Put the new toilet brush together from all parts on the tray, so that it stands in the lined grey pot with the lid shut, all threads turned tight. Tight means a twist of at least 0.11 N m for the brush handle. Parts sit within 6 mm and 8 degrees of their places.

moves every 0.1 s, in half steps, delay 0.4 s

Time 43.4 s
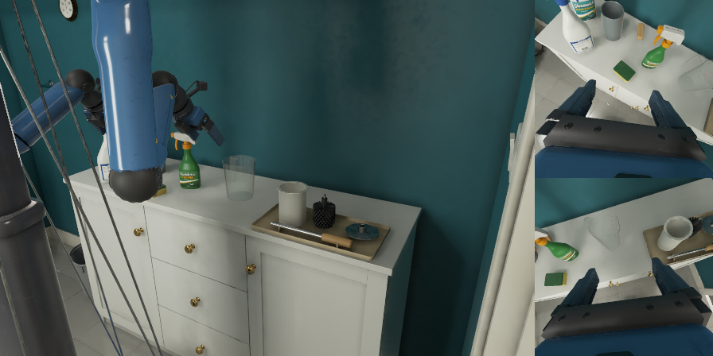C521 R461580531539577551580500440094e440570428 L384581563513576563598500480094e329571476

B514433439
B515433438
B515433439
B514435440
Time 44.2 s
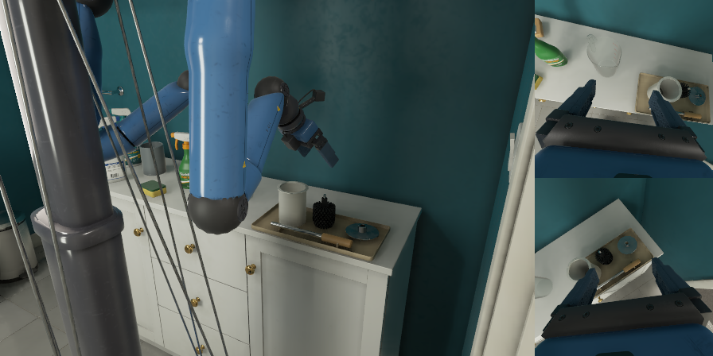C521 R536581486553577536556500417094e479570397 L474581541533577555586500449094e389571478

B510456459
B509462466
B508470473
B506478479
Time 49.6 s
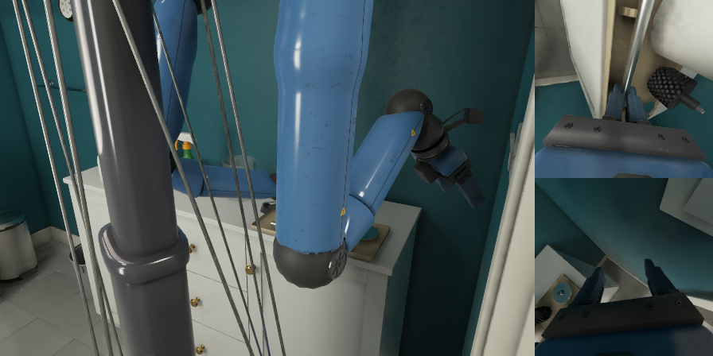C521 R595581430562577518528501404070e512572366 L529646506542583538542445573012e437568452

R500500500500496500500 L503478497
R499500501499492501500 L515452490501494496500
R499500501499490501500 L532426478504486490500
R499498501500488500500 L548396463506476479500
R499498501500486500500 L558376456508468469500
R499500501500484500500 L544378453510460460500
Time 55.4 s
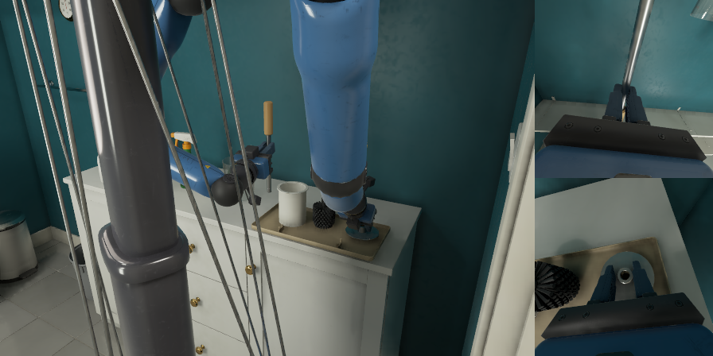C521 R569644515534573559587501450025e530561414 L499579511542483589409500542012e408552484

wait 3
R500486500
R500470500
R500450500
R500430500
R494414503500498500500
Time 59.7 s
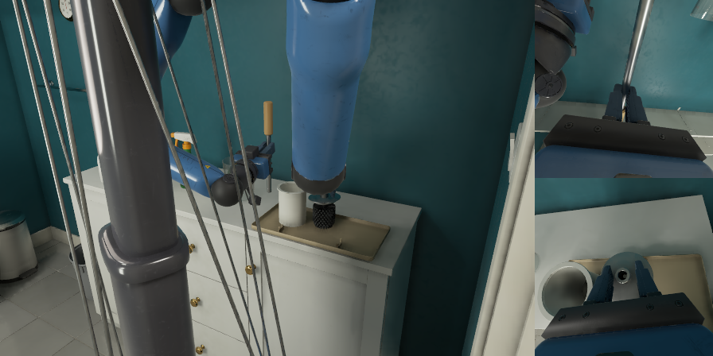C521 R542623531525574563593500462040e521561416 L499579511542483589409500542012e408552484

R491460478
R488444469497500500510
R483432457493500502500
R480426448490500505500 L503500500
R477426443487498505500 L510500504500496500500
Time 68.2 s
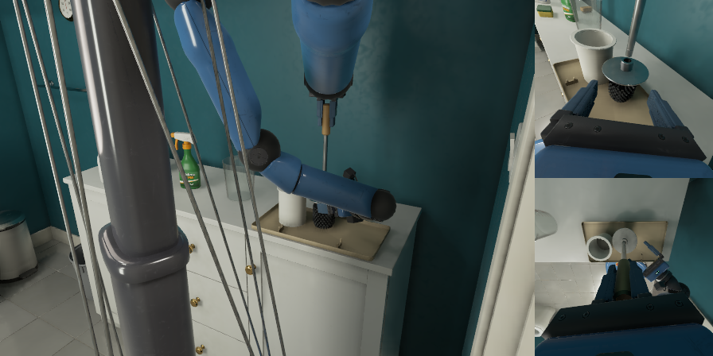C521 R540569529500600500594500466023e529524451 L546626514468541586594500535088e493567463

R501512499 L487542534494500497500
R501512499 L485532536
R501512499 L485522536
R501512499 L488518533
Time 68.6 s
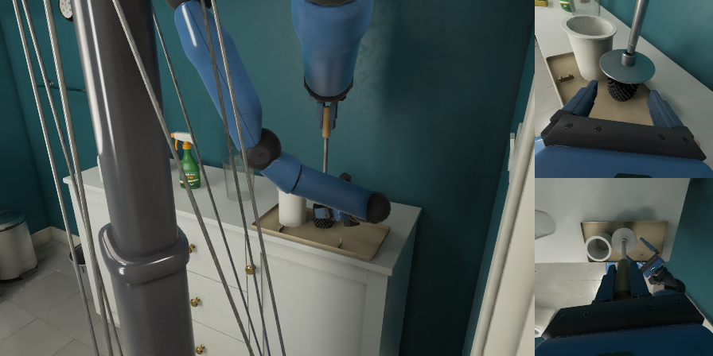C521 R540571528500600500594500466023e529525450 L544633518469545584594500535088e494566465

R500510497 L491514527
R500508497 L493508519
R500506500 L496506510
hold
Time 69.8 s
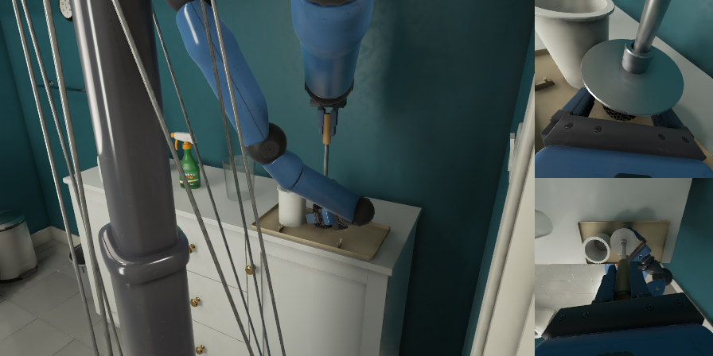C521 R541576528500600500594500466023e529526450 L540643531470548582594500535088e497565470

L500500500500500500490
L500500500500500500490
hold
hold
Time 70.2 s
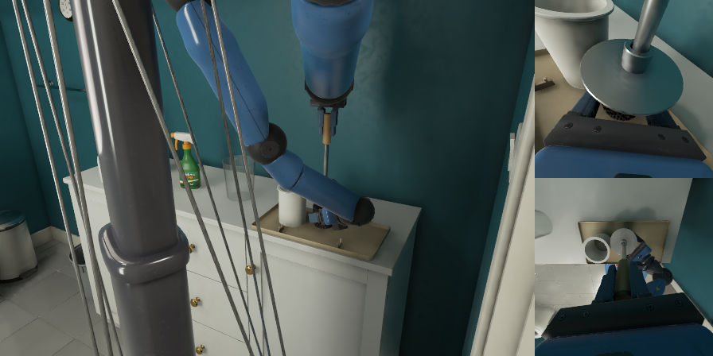C521 R541576528500600500594500466023e529526450 L540643531470548582594500535071e497565470

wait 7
R500506500500522500500
R500506500500546500500
R500506500500574500500
R500506500500598500500
R499506499500608500500
R499504499500610500500
R500504500500610500500
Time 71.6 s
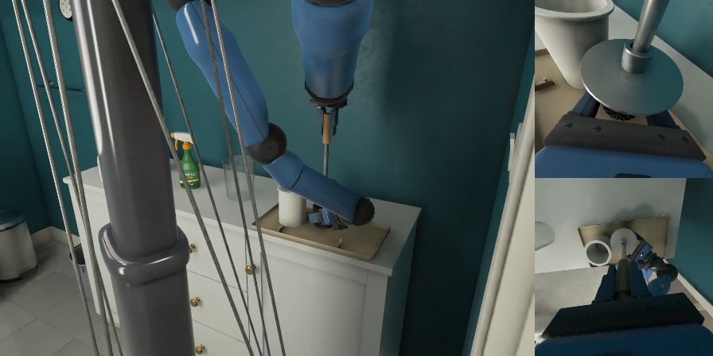C521 R541576528500600500587500451023e529526450 L540643531470548582594500535071e497565470

R500504500500610500500
R500504500500610500500
R500504500500610500500 L500500500500500500500
R500504500500610500500
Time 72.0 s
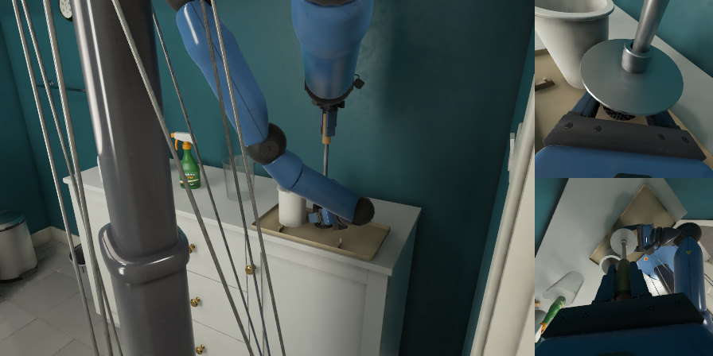C521 R541576528500600500527500404023e529526450 L540643531470548582594500535071e497565470

R500504500500610500500
R500504500500610500500
R500504500500610500500
R500504500500610500500
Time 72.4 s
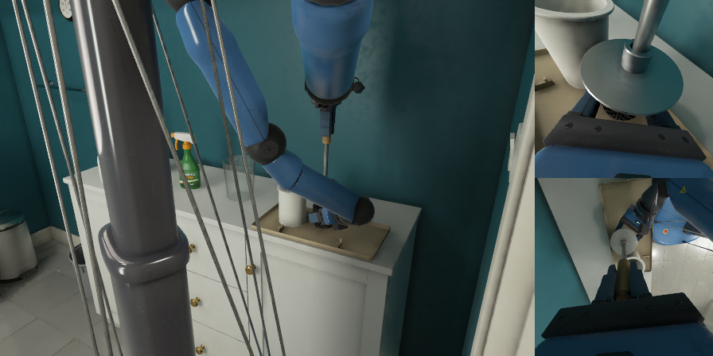C521 R541576528500600500438500421023e529527450 L540643531470548582594500534071e497565470

R500504500500612500500
R500504500500610500500
R500504500500610500500
R500504500500610500500
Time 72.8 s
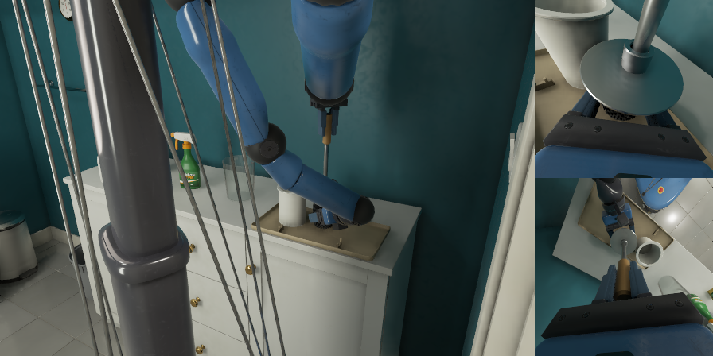C521 R541576528500600500402500482023e529527450 L540643531470548582594500534071e497565470

R500504500500610500500
R500504500500610500500
R500504500500612500500
R500504500500610500500
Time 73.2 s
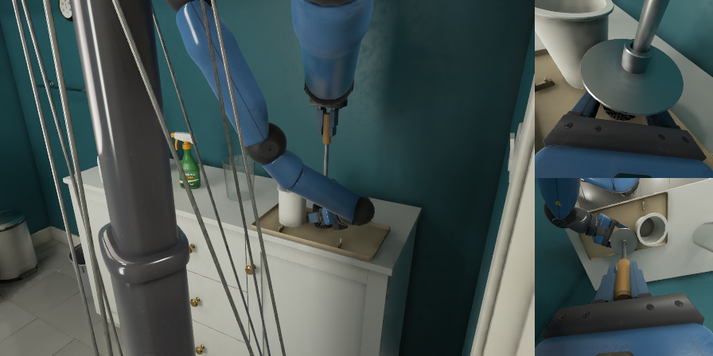C521 R541576528500600500421500561023e529527450 L540643531470548582594500534071e497565470

R501504499500610500500
R501504499501612501500
R500504500500610500500
R500504500500610500500
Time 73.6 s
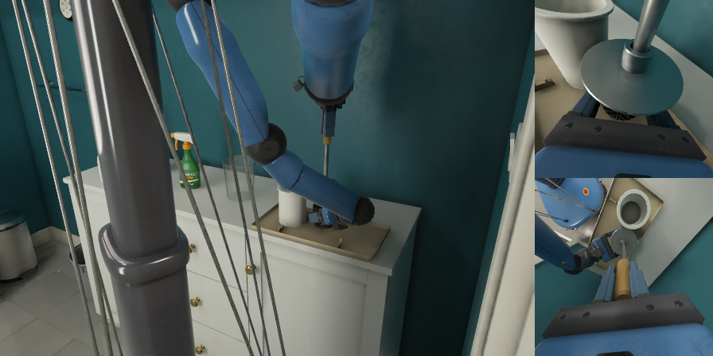C521 R541576528500600500493500600023e529526450 L540643531470548582594500534071e497565470

R499504499500606500500
R500504500500584500500
R500504500500558500510
R500502500501532501508
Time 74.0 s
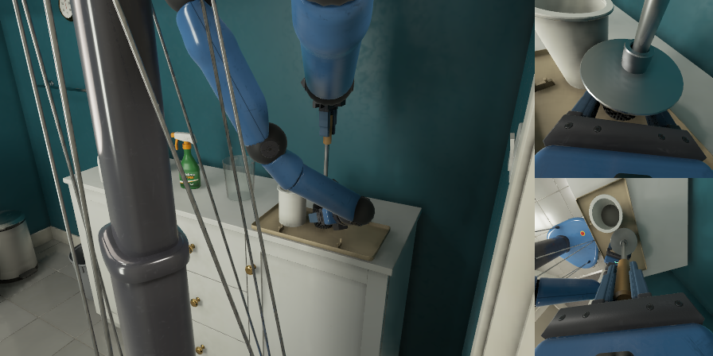C521 R541576528500600500569500572023e529526450 L540643531470548582594500534071e497565470

hold
R500504500500502500500
hold
hold
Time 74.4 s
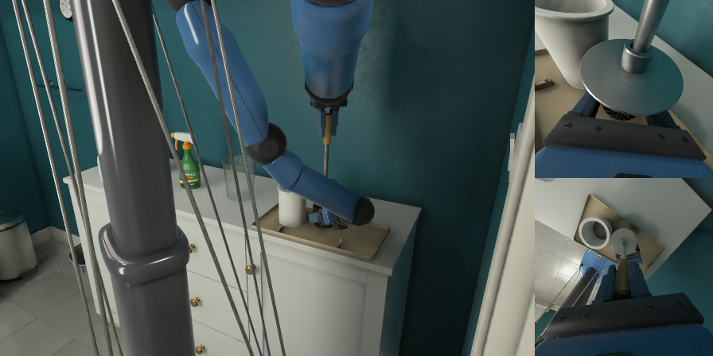C521 R541576528500600500598500518023e529526450 L540643531470548582594500534071e497565470

hold
hold
R500498500500480500500
R499498499500454500500
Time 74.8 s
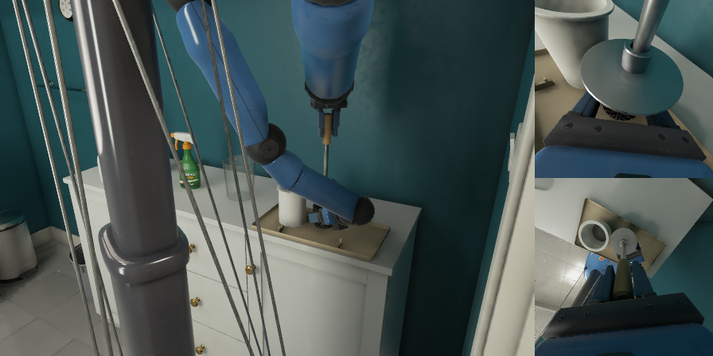C521 R541577528500600500599500513031e529526450 L540643531470548582594500535071e497565470

R499500499500426500500
R500500500500402500500
R500500500500394500500
R500500500500392500500
R500500500500392500500
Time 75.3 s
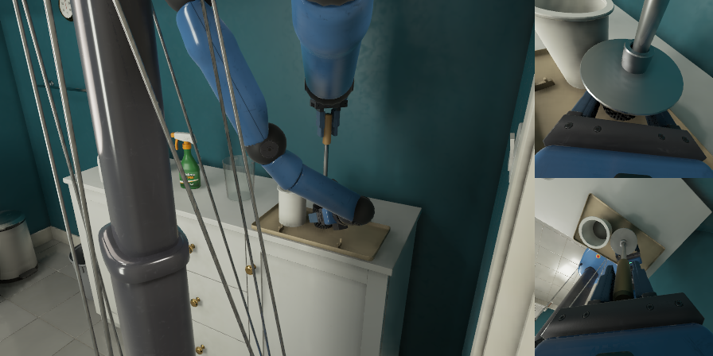C521 R541576528500600500596500529031e529527450 L540643531470548582594500535071e497565470

R500500500501392501500
R500498500501390501500
R500500500500390500500
R500500500499392499500
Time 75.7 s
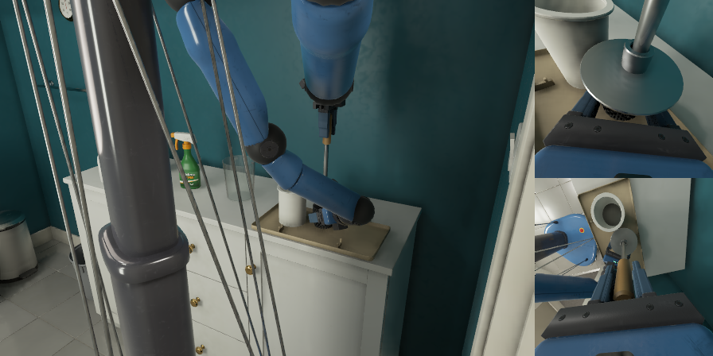C521 R541577528500600500547500588031e529527450 L540643531470548582594500535071e497565470

R500500500500392500500
R500498500500392500500
R501500499500392500500
R500500500500392500500
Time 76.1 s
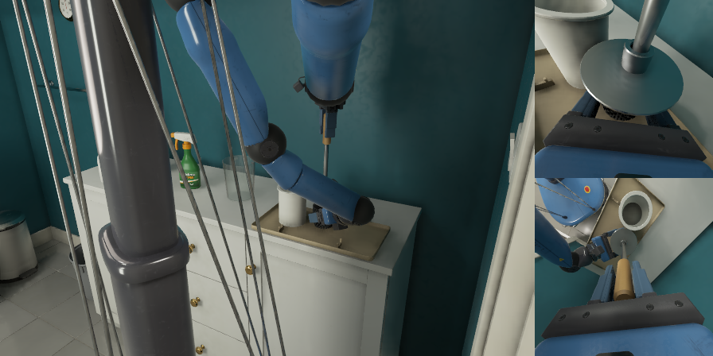C521 R541577528500600500456500590031e529527450 L540643531470548582594500535071e497565470

R500500500500390500500
R500498500500390500500
R500500500500392500500
R500500500500392500500
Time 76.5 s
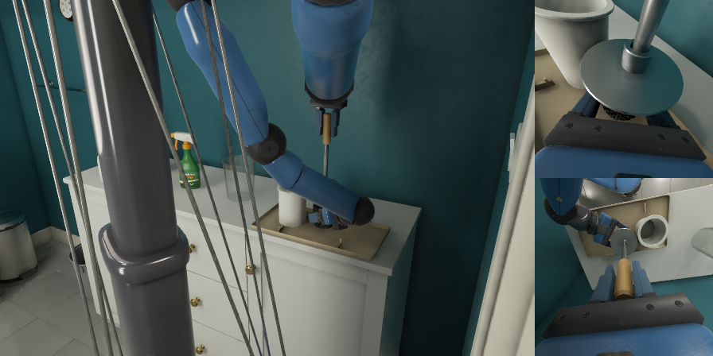C521 R541576528500600500408500538031e529527450 L540643531470548582594500535071e497565470

R500500500501392499500
R500500500501390499500
R499500499500390500500
R499498499500392500500
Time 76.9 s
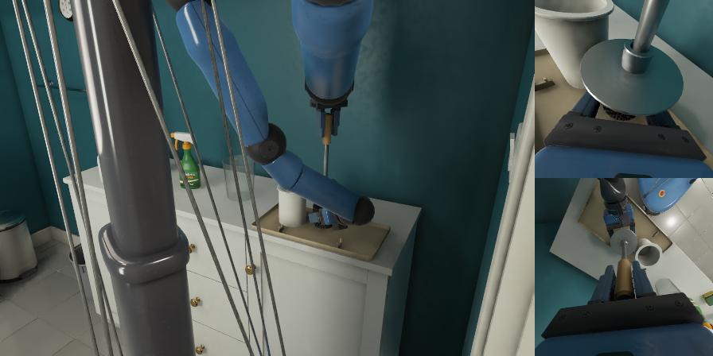C521 R541577528500600500410500457031e529526450 L540643531470548582594500535071e497565470

R500498500500392500500
R500500500500392500500
R500500500500396500482
R500500500500416500500
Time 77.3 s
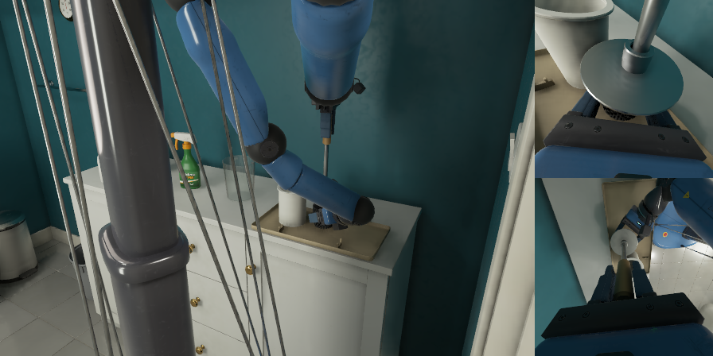C521 R541577528500600500482500402031e529527449 L540643531470548582594500535071e497565470

R500500500500446500500
R500500500500490500500
R500500500500534500500
R500500500500572500500
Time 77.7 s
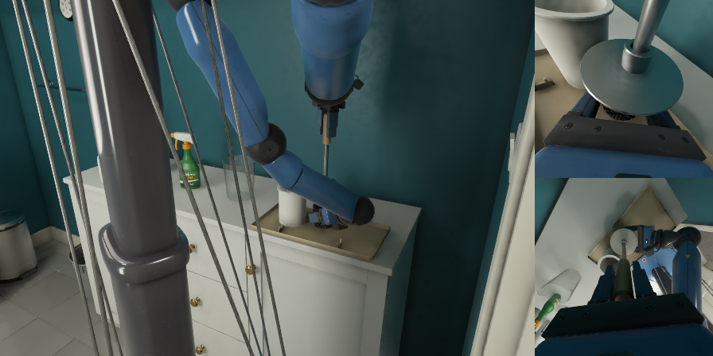C521 R541576528500600500551500414031e529527449 L540643531470548582594500535071e497565470

R500500500500598500500
R500500500500608500500
R500500500500610500500
R500500500500610500500
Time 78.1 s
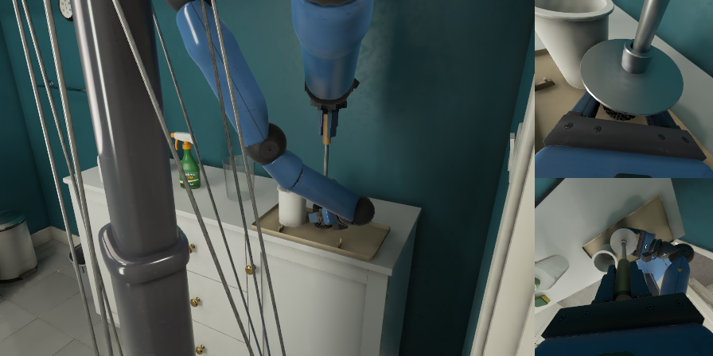C521 R541577528500600500554500416024e529527450 L540643531470548582594500534071e497565470

R500500500500608500500
R500498500500608500500
R500498500500608500500
R500498500500610500500
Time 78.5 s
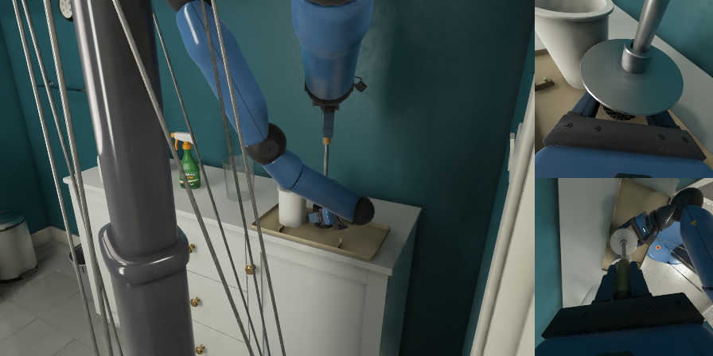C521 R541577528500600500485500401023e529527449 L540643531470548582594500534071e497565470

R500498500500610500500
R500498500500608500500
R500498500500608500500
R500498500500608500500
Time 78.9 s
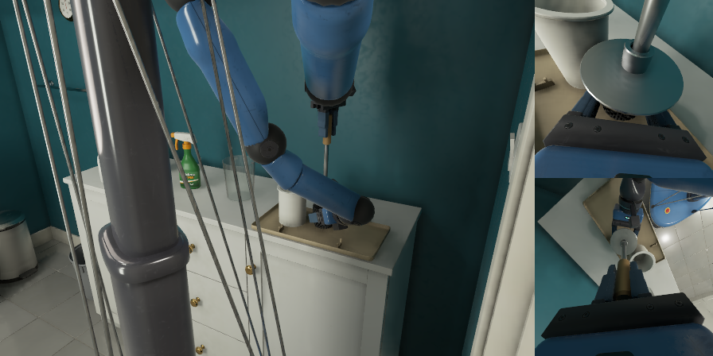C521 R541577528500600500417500445023e529527449 L540643531470548582594500534071e497565470

R500498500500610500500
R500498500500610500500
R500498500500608500500
R500498500500608500500
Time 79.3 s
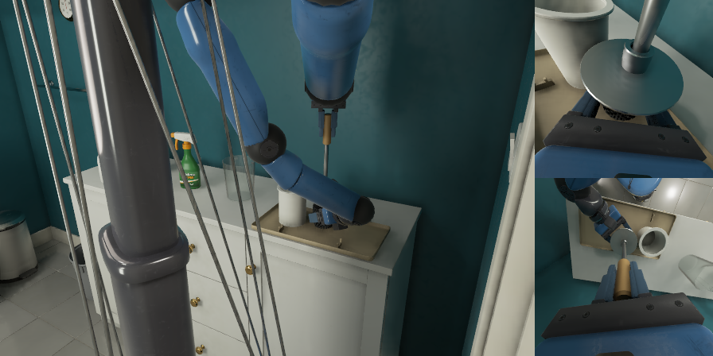C521 R541577528500600500403500524023e529527449 L540643531470548582594500534071e497565470

R499498499500610500500
R499498499500610500500
R500498500500608500500
R500498500500608500500
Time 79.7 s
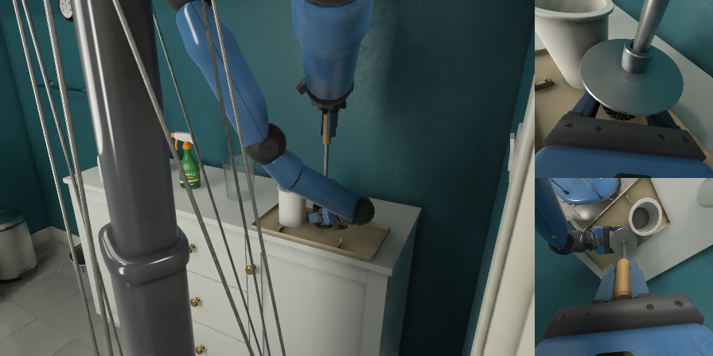C521 R541577528500600500453500588023e529527450 L540643531470548582594500534071e497565470

R500498500500604500500
R500498500500584500500
R500498500500558500510
R499498499500530500508
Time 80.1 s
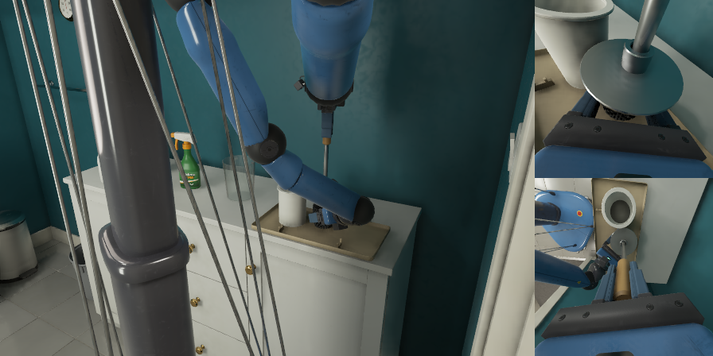C521 R541577528500600500544500590023e529527450 L540643531470548582594500534071e497565470

hold
hold
R500498500
hold
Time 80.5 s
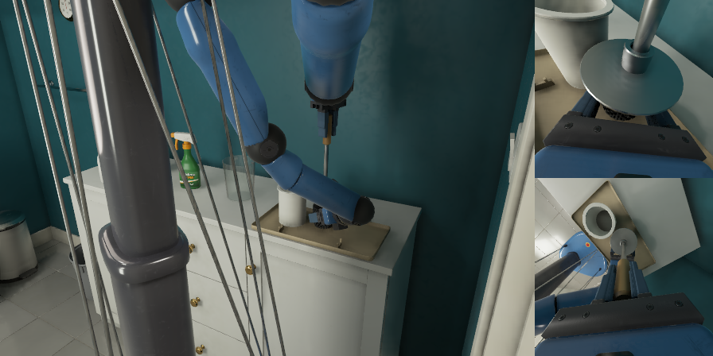C521 R541577528500600500583500555023e529527450 L540643531470548582594500534071e497565470

hold
hold
R500500500500480500500
R500500500500454500500
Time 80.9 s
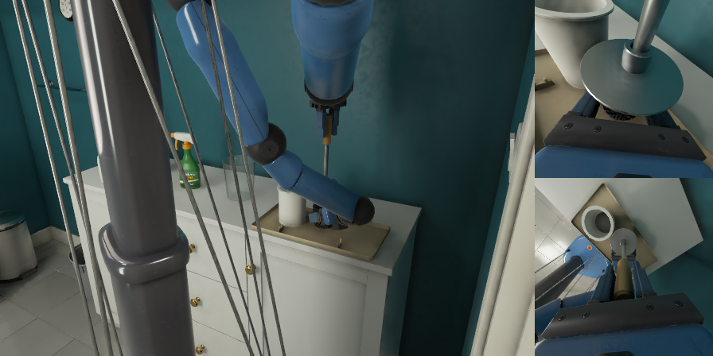C521 R541576528500600500585500552031e529527450 L540643531470548582594500534071e497565470

R500498500500426500500
R500498500500404500500
R499500499500394500500
R499500499500392500500
R500500500500390500500
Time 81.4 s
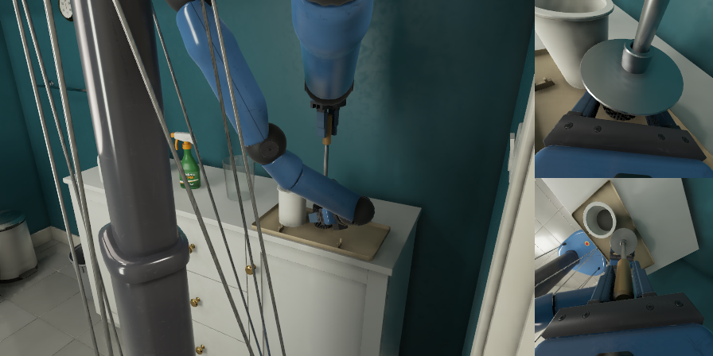C521 R541577528500600500575500566031e529527450 L540643531470548582594500535071e497565470

R500500500500390500500
R500500500500392500500
R500500500500392500500
R500500500500392500500
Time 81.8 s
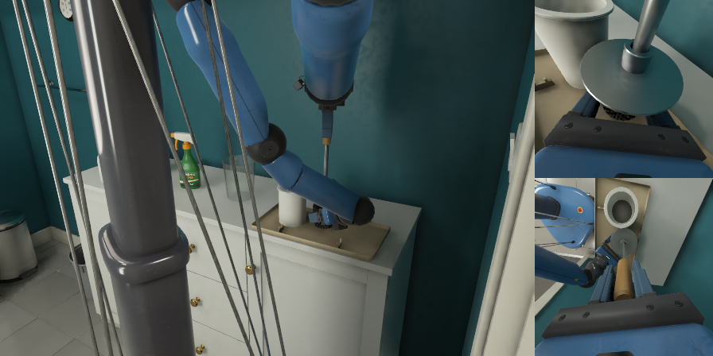C521 R541576528500600500508500600031e529527449 L540643531470548582594500535071e497565470

R500500500500390500500
R501500499500390500500
R500498500500392500500
R499498499500392500500
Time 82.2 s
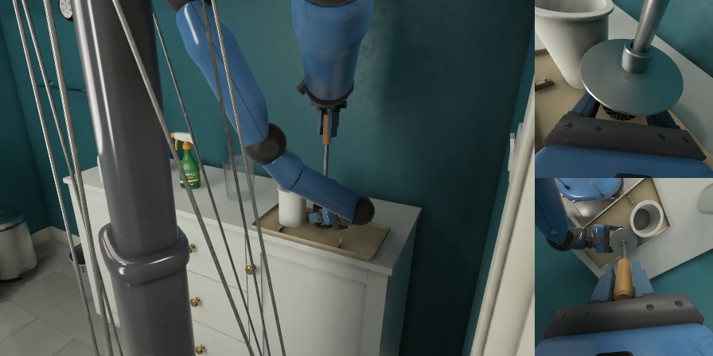C521 R541577528500600500431500572031e529527449 L540643531470548582594500535071e497565470

R499500499500392500500
R500500500500390500500
R500500500501390499500
R500500500501392499500
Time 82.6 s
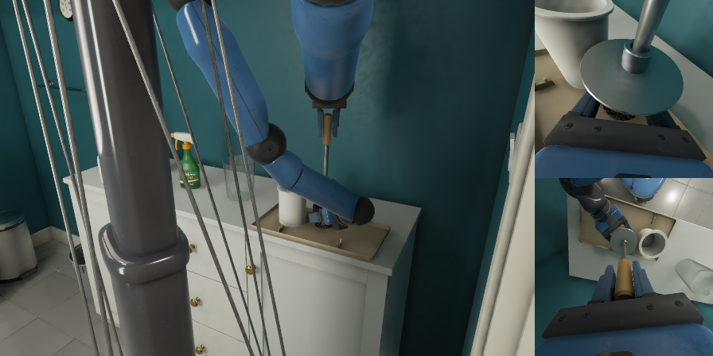C521 R541577528500600500400500497031e529527449 L540643531470548582594500535071e497565470

R500500500500392500500
R500498500500392500500
R500498500500392500500
R500500500501390499500
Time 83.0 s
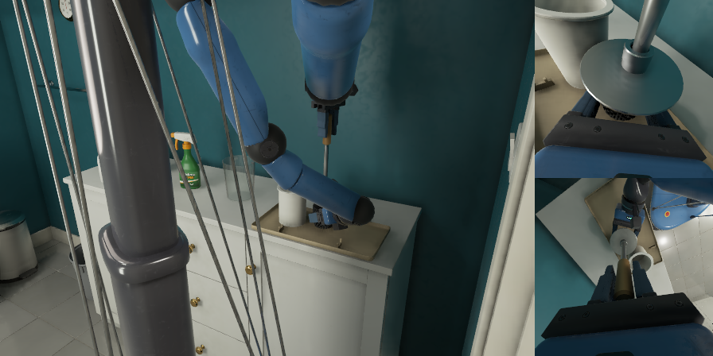C521 R541577528500600501444500417031e529527449 L540643531470548582594500535071e497565470

R500500500501396499482
R500500500500418500500
R500500500500446500500
R500500500500490500500
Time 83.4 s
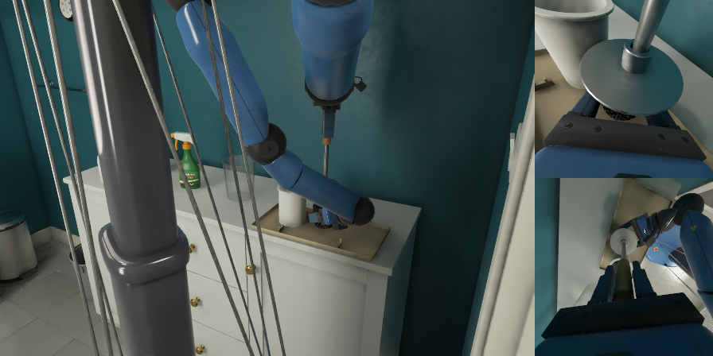C521 R541577528499600500513500401031e529527450 L540643531470548582594500535071e497565470

R500500500500534500500
R500500500500572500500
R500500500500598500500
R500500500500608500500
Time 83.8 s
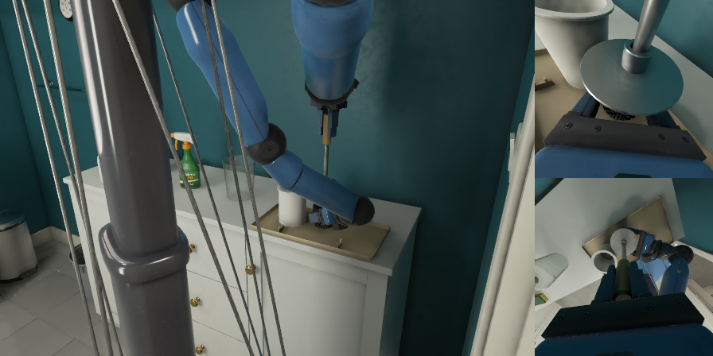C521 R541577528500600500569500427023e529527450 L540643531470548582594500535071e497565470

R499500499500608500500
R500498500500608500500
R500498500500610500500
R500498500500610500500
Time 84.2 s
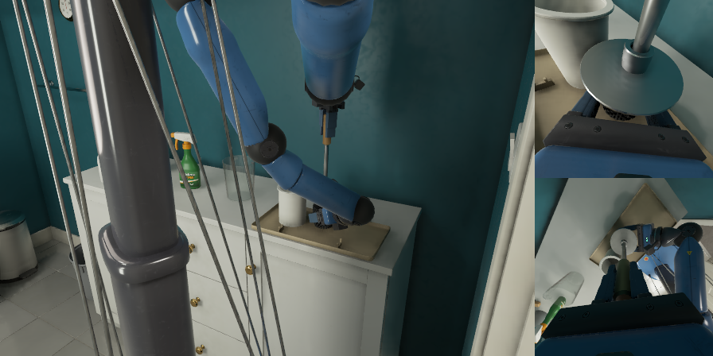C521 R541577528500600500527500404023e529527449 L540643531470548582594500534071e497565470

R500498500500608500500
R500498500500608500500
R500498500500610500500
R500498500500610500500
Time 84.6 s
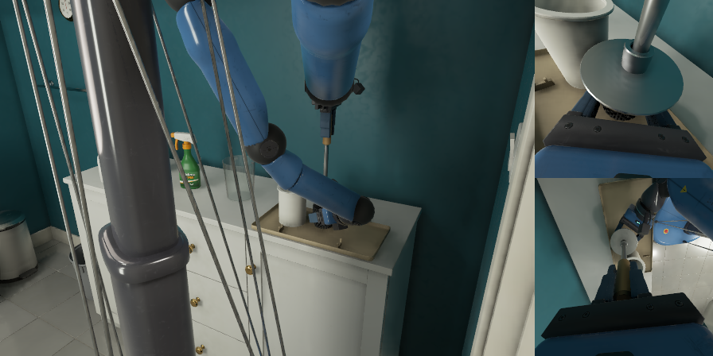C521 R541577528500600500438500422023e529527449 L540643531470548582594500534071e497565470

R500498500500608500500
R500498500500608500500
R500498500500610500500
R500498500500610500500
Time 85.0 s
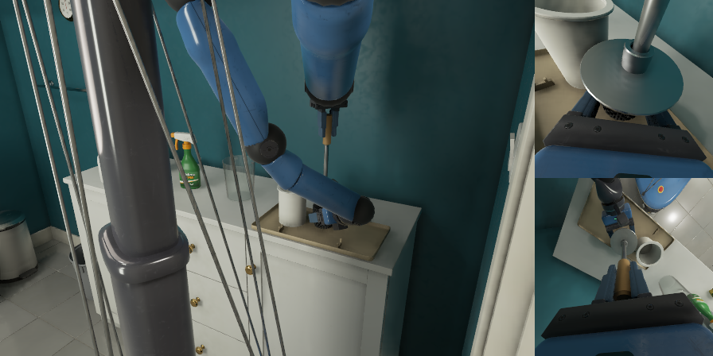C521 R541577528500600500400500494023e529527449 L540643531470548582594500534071e497565470

R500498500500608500500
R500498500500608500500
R500498500500610500500
R499498499500610500500
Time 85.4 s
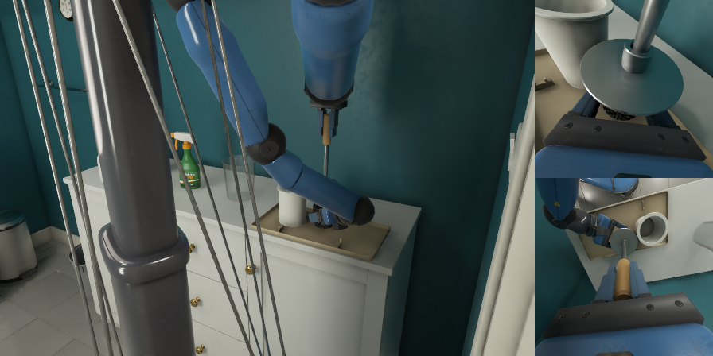C521 R541577528500600500421500562023e529527449 L540643531470548582594500534071e497565470

R499498499500608500500
R500498500500608500500
R500498500500604500500
R500498500500584500500
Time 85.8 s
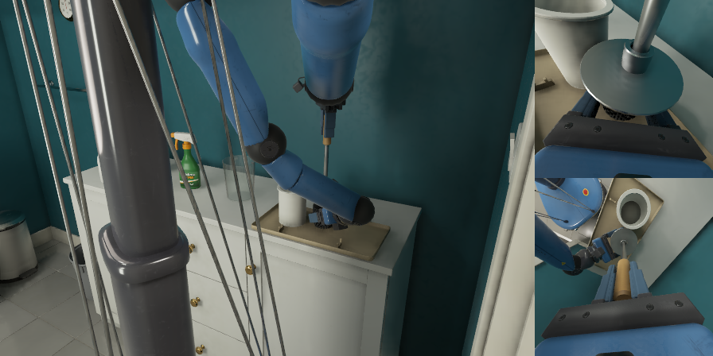C521 R541577528500600500504500600023e529527449 L540643531470548582594500534071e497565470

R500498500500558500510
R500498500500530500508
hold
hold
